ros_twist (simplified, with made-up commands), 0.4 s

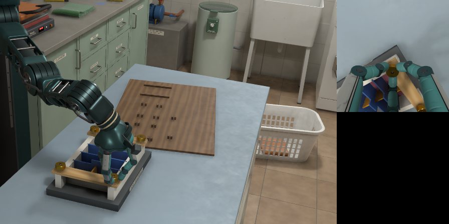R 701 124 89, 4 0 -100, -32 -95 -2, 19, tips 0 -18 152, 14 8 151, -17 10 152. Base. Camera 1655 -341 800, -75 49 -44, 51 86 8

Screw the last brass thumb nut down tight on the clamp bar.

twist: {linear: {x: 0.001, y: -0.001, z: 0.000}, angular: {x: 0.00, y: 0.01, z: -1.06}}
gripper: {position: 0.005}
thumb: {thumb_x: 0.000, thumb_y: -0.001, thumb_z: 0.000}
index: {index_x: -0.001, index_y: 0.000, index_z: 0.000}
middle: {middle_x: 0.000, middle_y: 0.000, middle_z: 0.000}
cmd_vel: {linear: {x: 0.000, y: 0.000}, angular: {z: 0.000}}
